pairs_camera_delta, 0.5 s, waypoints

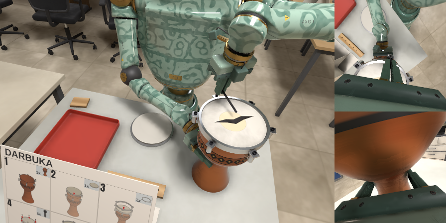R 173 152 702, 59 68 -45, -80 41 -44, 82. L 157 -65 612, -10 58 81, 93 -23 28, 5. Base. Camera 732, 5 -69 -72

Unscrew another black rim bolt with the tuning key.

R: position x=+0 y=+0 z=+0 rotation rx=+0.0 ry=+0.0 rz=-0.1 grip=-10 | L: position x=+1 y=-3 z=+2 rotation rx=-2.6 ry=-18.4 rz=-24.3 grip=-4 | base forward=+0 left=+0 turn_left=+0.0
